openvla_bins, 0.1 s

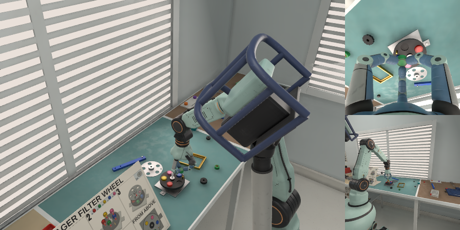R 36 243 1335, -3 84 54, -100 -7 5, 19, tips 0 -18 132, 15 8 133, -15 8 132. Base. Camera 1017, 1 -85 -53

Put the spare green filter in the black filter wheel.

126 136 132 128 128 128 8 128 128 128 128 128 128 128 128 128 128 128 128
